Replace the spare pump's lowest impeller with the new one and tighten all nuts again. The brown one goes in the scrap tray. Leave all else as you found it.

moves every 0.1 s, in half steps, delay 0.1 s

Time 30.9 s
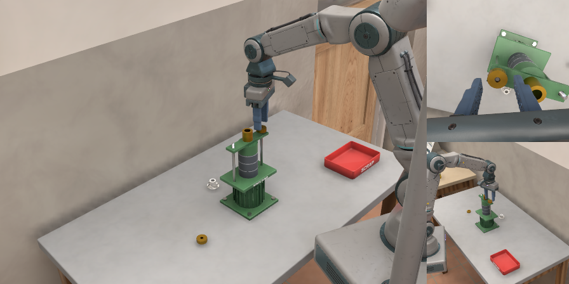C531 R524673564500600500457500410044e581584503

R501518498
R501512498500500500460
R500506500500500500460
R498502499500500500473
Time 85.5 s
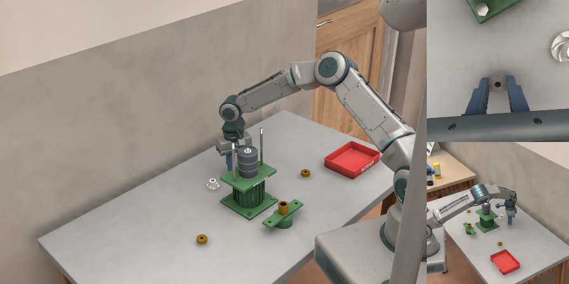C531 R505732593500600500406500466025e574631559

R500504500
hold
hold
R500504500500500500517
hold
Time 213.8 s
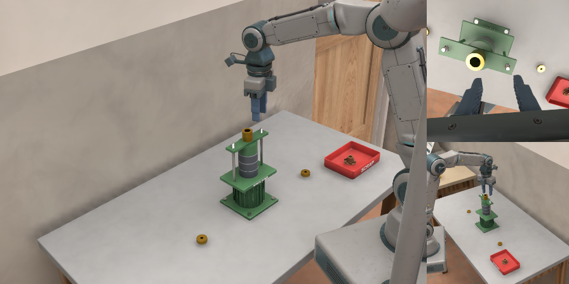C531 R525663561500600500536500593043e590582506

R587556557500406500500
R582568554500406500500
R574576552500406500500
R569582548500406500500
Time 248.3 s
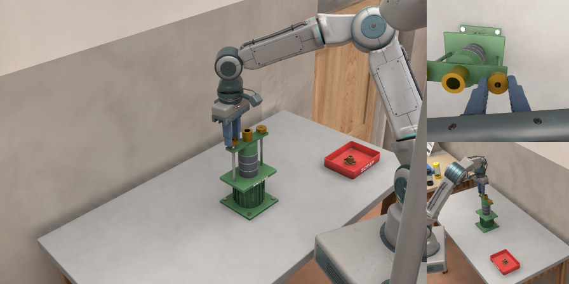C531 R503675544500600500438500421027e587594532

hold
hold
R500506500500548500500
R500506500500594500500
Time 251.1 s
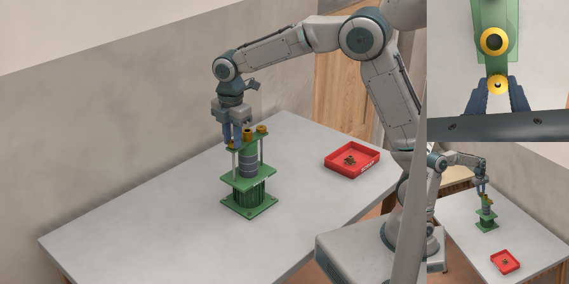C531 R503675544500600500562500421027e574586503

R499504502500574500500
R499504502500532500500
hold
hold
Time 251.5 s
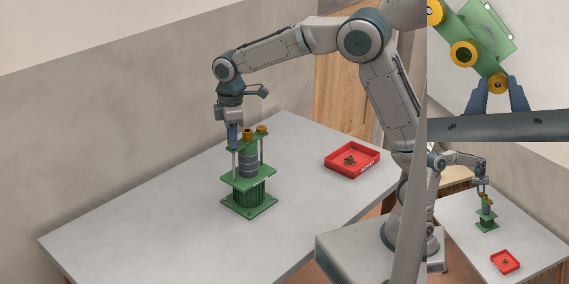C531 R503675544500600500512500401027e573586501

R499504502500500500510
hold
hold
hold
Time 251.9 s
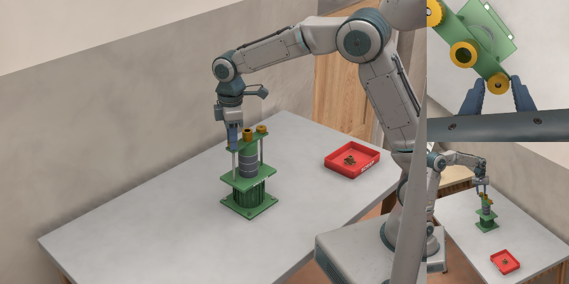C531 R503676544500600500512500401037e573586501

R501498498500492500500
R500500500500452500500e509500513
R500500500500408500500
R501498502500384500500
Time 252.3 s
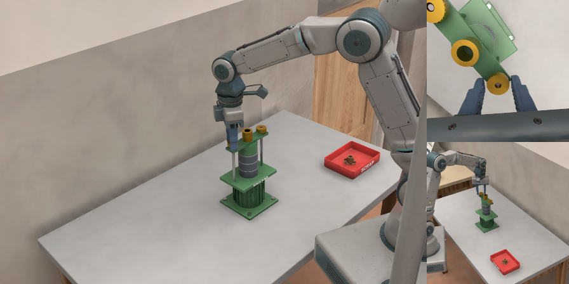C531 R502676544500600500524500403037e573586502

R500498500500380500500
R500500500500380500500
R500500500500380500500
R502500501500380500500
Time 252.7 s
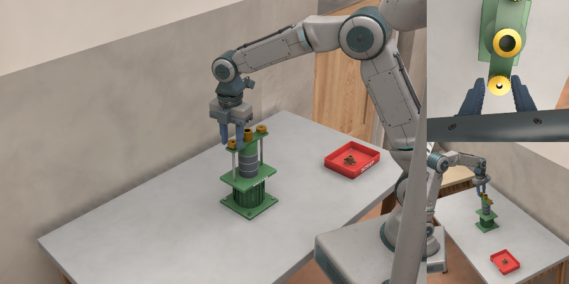C531 R502676544500600500588500453037e575586505

R500500500500378500500
R500500500500378500500
R500500500500380500500
R500500500500380500500
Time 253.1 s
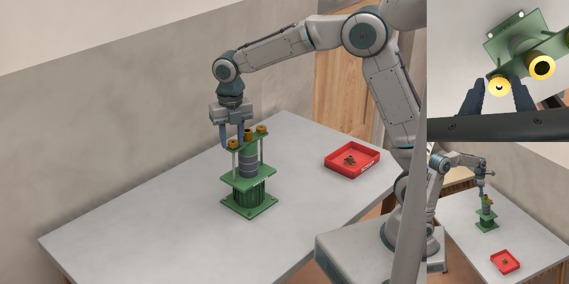C531 R502676544500600500593500536037e577587509

R500500500500380500500
R500500500500380500500
R502500501500378500500
R502500501500378500500
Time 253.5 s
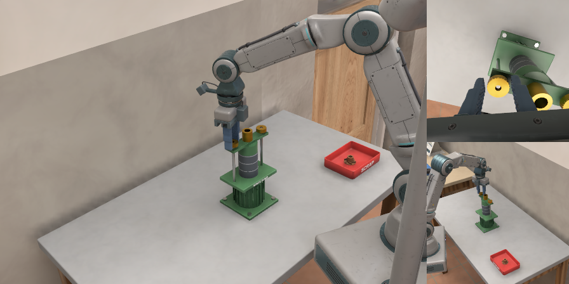C531 R502676544500600500535500594037e579587512

R502500501500380500500
R501500498500380500500
R500500500500380500500
R500500500500378500500
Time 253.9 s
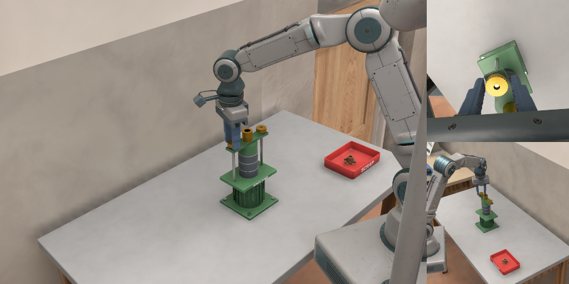C531 R503676544500600500452500588037e581588517

R500500500500378500500e513512533
R500500500500380500500
R501500502500388500463
R500498500500428500500
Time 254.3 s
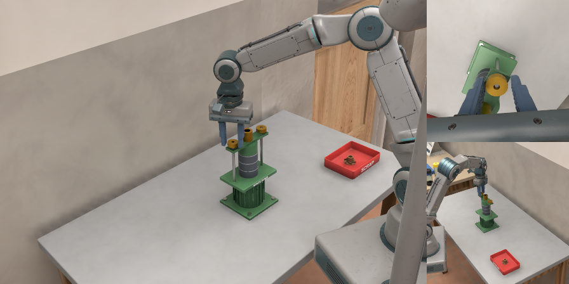C531 R503676544500600500402500521037e583590523

R500498500500470500500
hold
R498498499499508502500
R498500499499550502500
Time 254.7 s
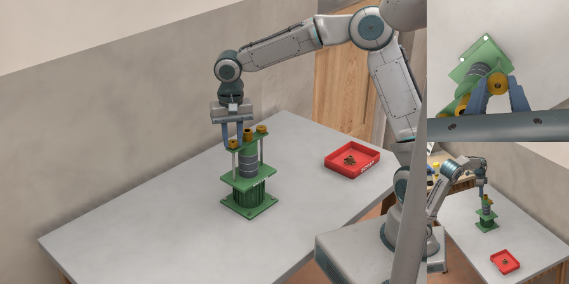C531 R503676544501600500401501488027e584591525

R498500499500592500500
R498500499500616500500
R496500499500622500500
R496500499500624500500
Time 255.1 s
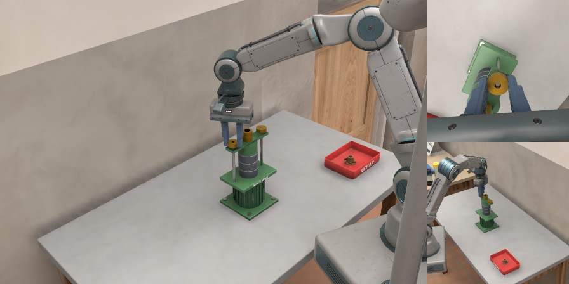C531 R503676544500600500408501539027e583590521

R496500501500622500500
R496500501500622500500
R496500501500622500500
R496500501500622500500
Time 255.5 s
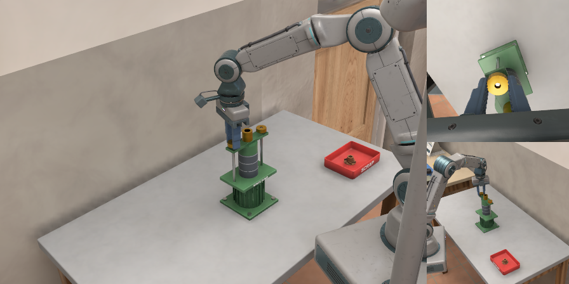C531 R503676544500600500469500595027e581588516

R496500501500622500500
R495500503500624500500
R495500503500624500500
R495500503500622500500
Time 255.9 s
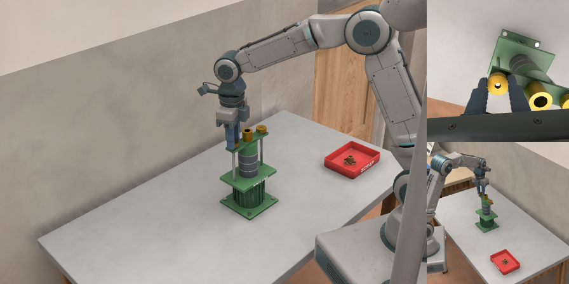C531 R503676544500600500552500585027e579587511

R495500503500622500500
R495500503500622500500
R495500503500622500500
R497500503500624500500
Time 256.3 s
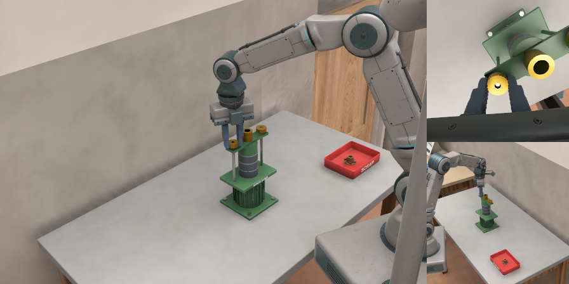C531 R503676544500600500599500517027e577586507

R497500503500624500500
R497500503500622500500
R497500503500622500500
R498500501498622499500
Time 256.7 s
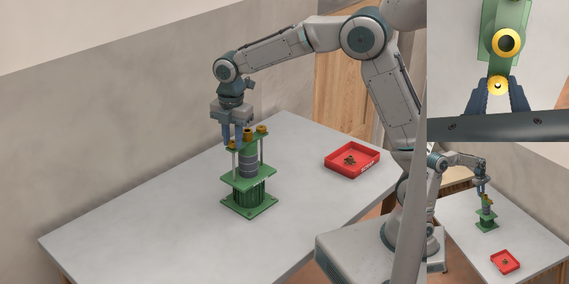C531 R503676544500600500577500437027e575586504

R499500502498616499500
R499500502498576499500
hold
hold
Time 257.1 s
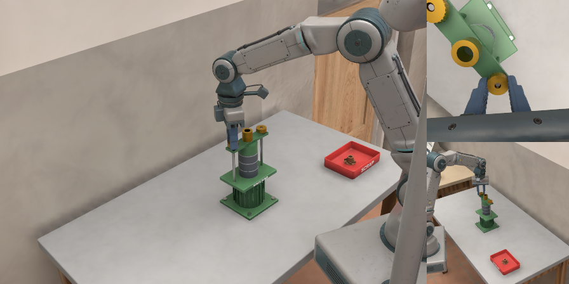C531 R503676544500600500515500401027e573586501

R499500502500502500500
hold
hold
R499500502498500499510
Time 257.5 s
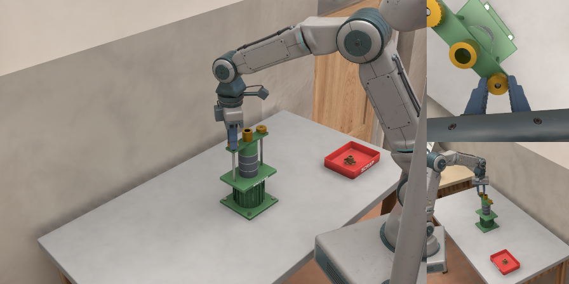C531 R503676544500600500512500401027e573586501

hold
hold
hold
R500500500500492500500
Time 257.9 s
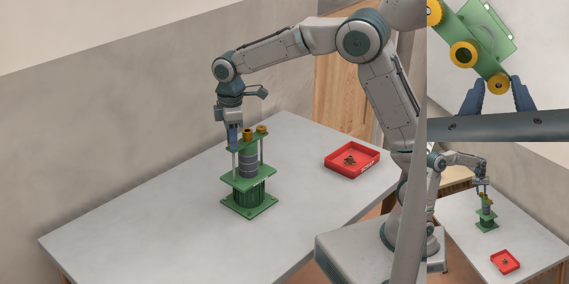C531 R503676544500600499512500401037e573586501

R500500500502454501500
R500500500502410501500
R502500501500384500500
R502500501500380500500
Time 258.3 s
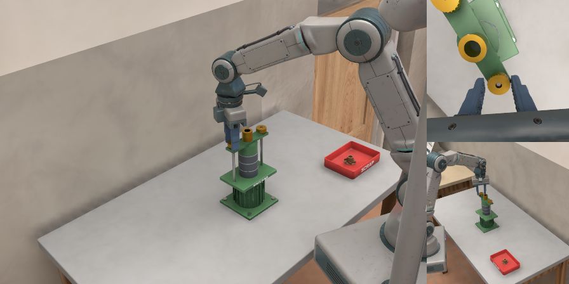C531 R502676544500600500542500409037e573586502

R500500500500380500500
R500498500500378500500
R500500500500378500500
R500500500500380500500
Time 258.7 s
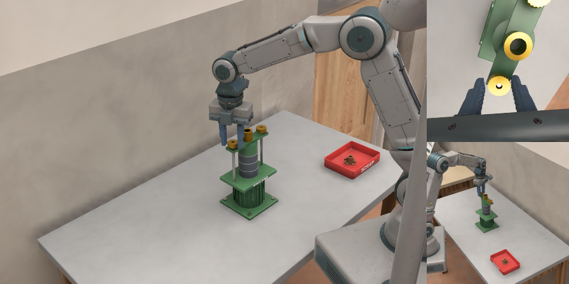C531 R503676544500600500596500472037e575586505

R500500500500380500500e511502524
R500500500500380500500
R501500502500380500500
R501500498500378500500
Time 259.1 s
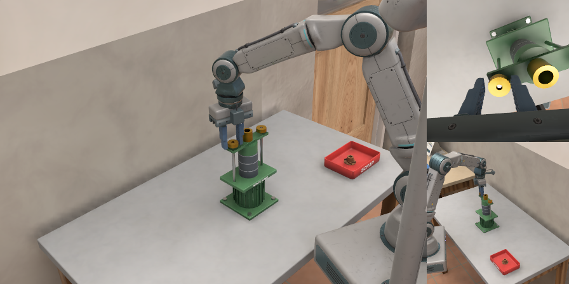C531 R502676544500600500584500554037e577587510

R501500498500378500500
R502500501500380500500
R502498501500380500500
R500498500500378500500
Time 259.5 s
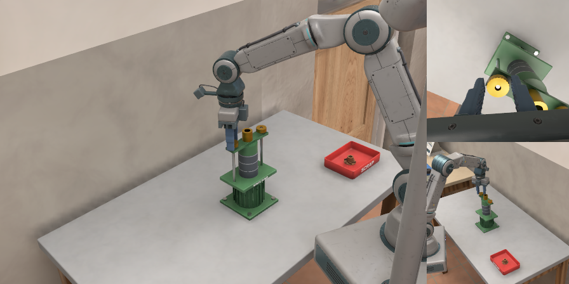C531 R503676544500600500514500599037e579587514

R500500500500378500500
R500502500500380500500
R500500500500380500500
R500498500500380500500
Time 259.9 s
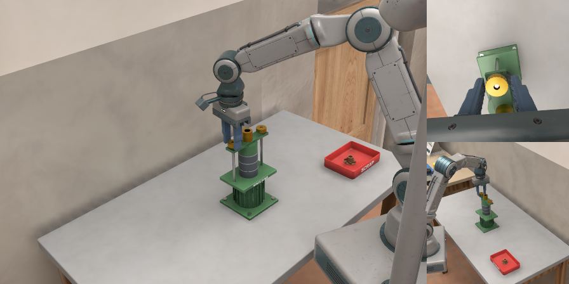C531 R503676544500600500434500575037e581589518

R499500502500380500500
R501500502500388500463
R502500501500426500500
hold
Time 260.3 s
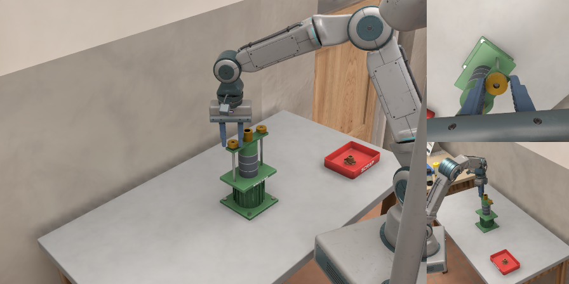C531 R503676544501600500400501501028e583591524

hold
R498498499499508502500
R498500499499548502500
R498500499499592502500
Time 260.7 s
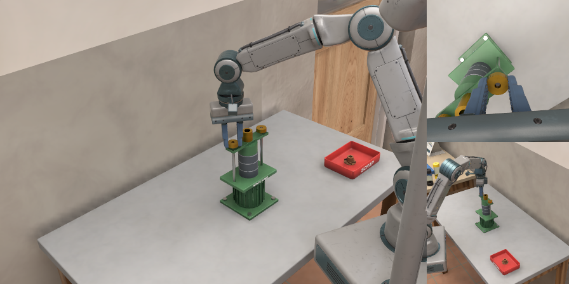C531 R503676544501600500401501490027e584591525

R498500499500616500500
R496500499500620500500
R496500499500622500500
R496500499500622500500
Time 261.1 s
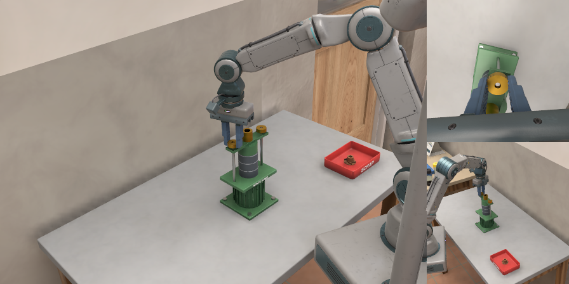C531 R503676544500600500418500558027e582589519

R496500501500622500500
R496500501500622500500
R494500500500624500500
R494500500500624500500
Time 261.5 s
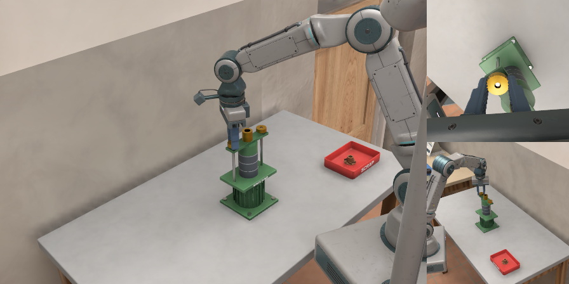C531 R503676544500600500490500600027e580587514

R493500502500622500500
R495500503500622500500
R495500503500622500500
R495500503500622500500
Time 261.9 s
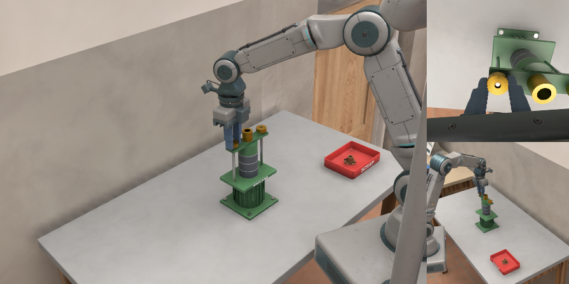C531 R503676544500600500569500572027e578587510

R495500503500622500500
R495500503502622501500
R497500503502622501500
R497500503500624500500
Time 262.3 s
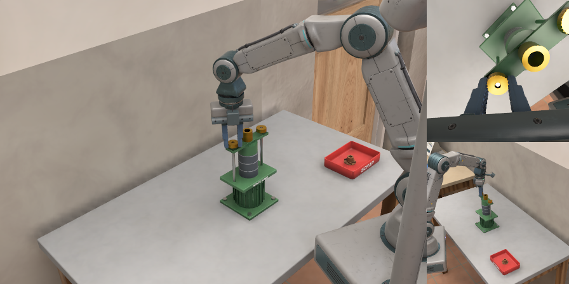C531 R503676544500600499600500496027e576586506

R497502503501624498500
R497502503501622498500
R499502504501622498500
R499502502500614500500e494502492
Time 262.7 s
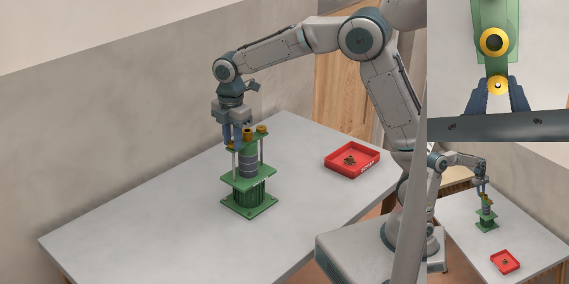C531 R503676544500600500562500421027e574586503

R499502502500574500500
R499502502500532500500
hold
hold
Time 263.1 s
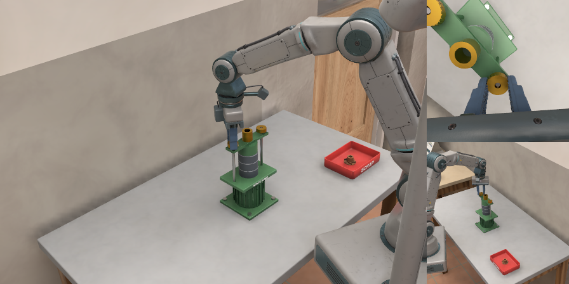C531 R503676544500600500512500401027e573586501

R499502502500500500510
hold
R500500500
hold
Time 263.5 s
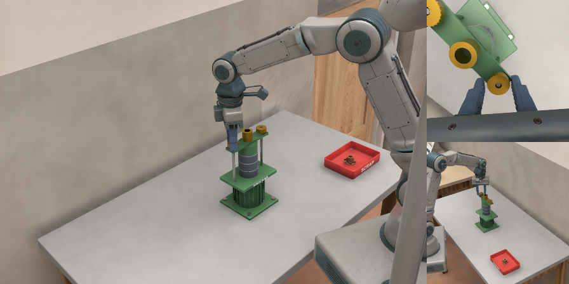C531 R502677544500600500512500401037e573587502

R500498500500492500500
R500500500500452500500
R502500501500410500500
R502500501500386500500
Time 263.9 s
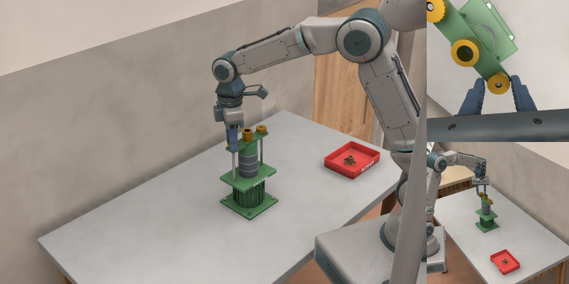C531 R502676544500600500524500403037e573586502

R502500501500382500500
R500500500500380500500
R500500500500380500500
R500500500500380500500
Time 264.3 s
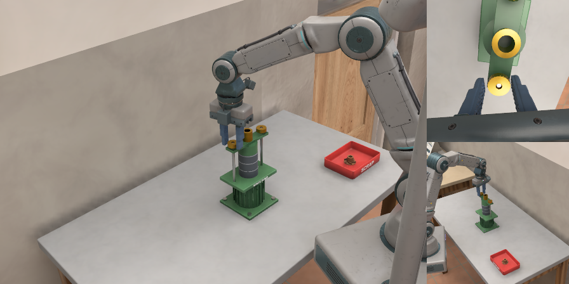C531 R503677544500600500587500452037e575587505

R500500500500382500500
R500500500500382500500
R500500500500382500500
R502500501500380500500
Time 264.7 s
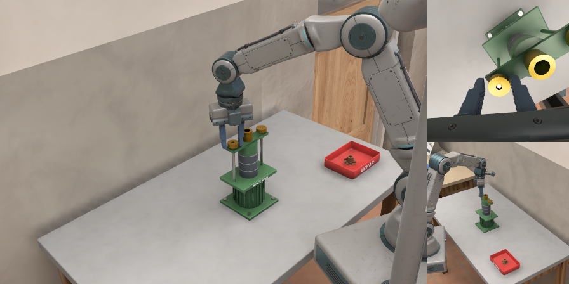C531 R502677544500600500594500533037e577587508

R502500501500380500500
R500500500500380500500
R500500500500382500500
R500498500500382500500
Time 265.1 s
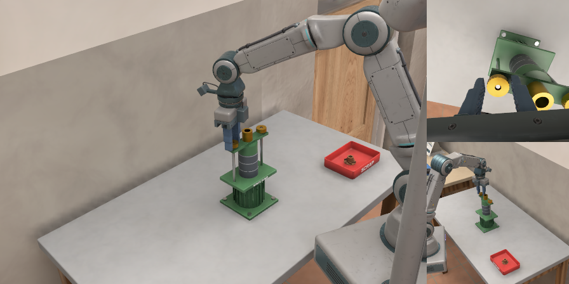C531 R503677544500600500537500593037e578587512

R502498501500380500500
R500500500500380500500
R500500500500380500500
R500500500500382500500e513508533
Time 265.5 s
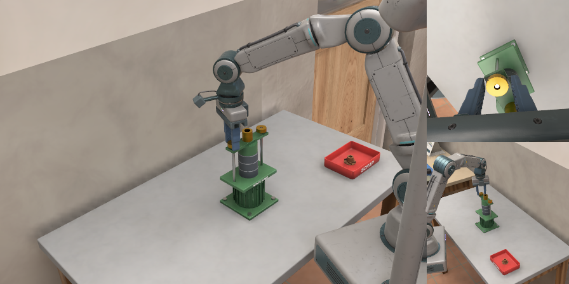C531 R503676544500600500455500589037e580588516

R502500501500382500500
R501500502500382500500
R500500500500380500500
R500498500500380500500
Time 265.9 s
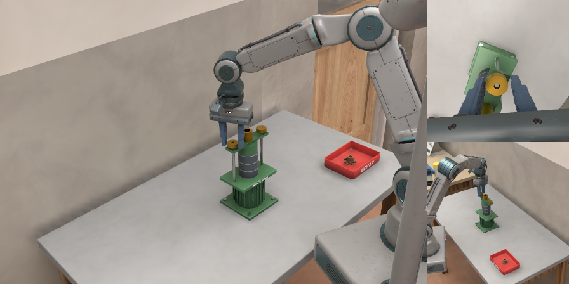C531 R503677544500600500404500526037e583590523

R500500500500380500500
R500500500500382500500
R500500500500390500463
R501500502500428500500
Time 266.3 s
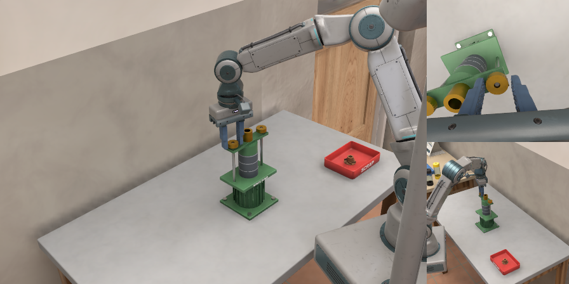C531 R502676544500600500417500445037e585593529

R500500500499470502500
hold
R500500500500508500500
R500500500498550499500
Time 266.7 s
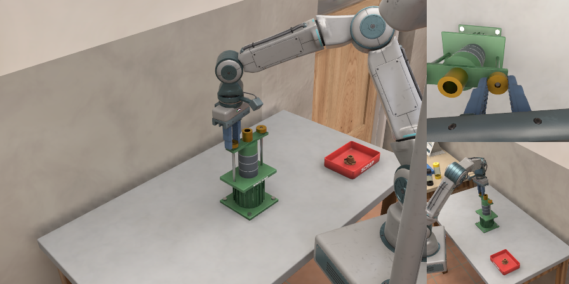C531 R503676544500600500439500421027e586595532

R500500500498594499500
R500500500500618500500
R500500500500622500500
R498500499500622500500
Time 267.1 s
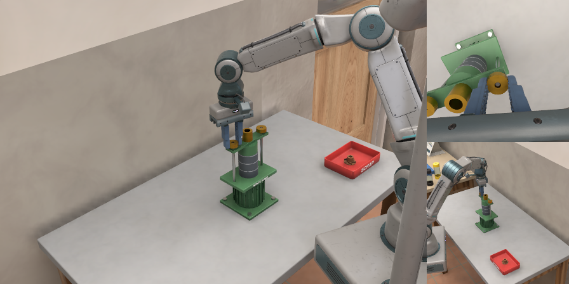C531 R503676544500600500407500464027e585592527

R498500499500624500500
R498500499500624500500
R496500499500622500500
R496502499500622500500
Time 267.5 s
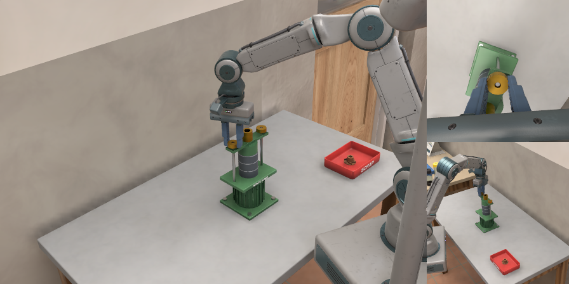C531 R503676544500600500413500549027e582589520

R496502499500624500500
R494502500500624500500
R494502500498622499500
R494502500500622500500
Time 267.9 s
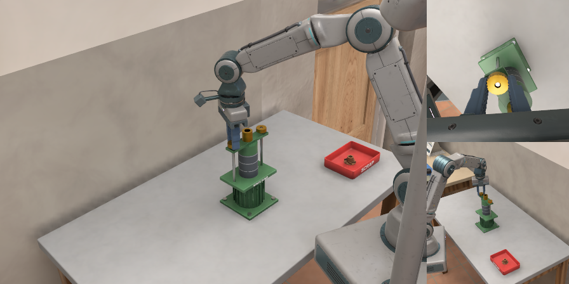C531 R503676544500600500481500598027e580587515

R493502502500624500500
R493502502500624500500
R493502502500622500500
R495502503500622500500
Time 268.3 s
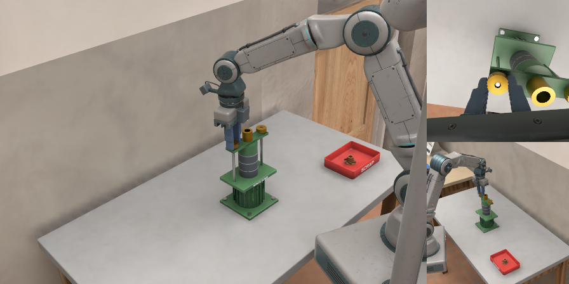C531 R503676544501600500563500578027e578587510

R495502503502616501500
R494502505502576501500
hold
hold
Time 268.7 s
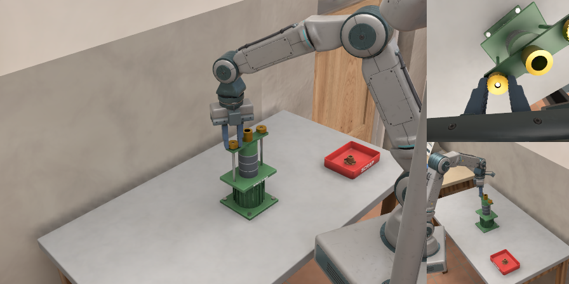C531 R503676544500600499599500514027e576586507

hold
R496502505502528501500
R496502505502558501500
R496502505502572501500
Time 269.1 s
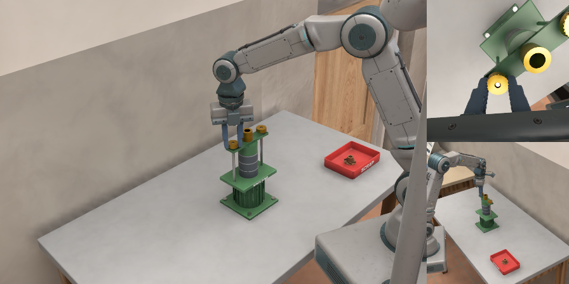C531 R503676544500600499600500505027e576586507

R497502503502574501500
R497502503500574500500
R497502503501568498500
R499502504501544498500
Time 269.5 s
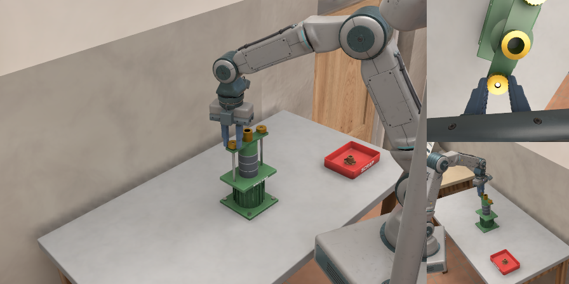C531 R503676544500600499589500455027e575586505

R499502504
hold
hold
R499502504500518500500
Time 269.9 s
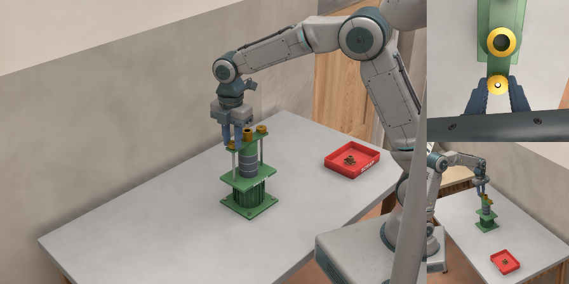C531 R503676544500600500578500438027e574586504

R499502504500538500500
R499502504501548498500
R498502501500550500500
R498502501500534500500
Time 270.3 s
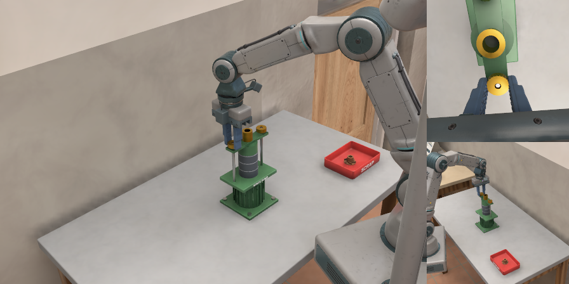C531 R503676544500600500562499421028e574586503

hold
hold
R499502502502502501515
hold
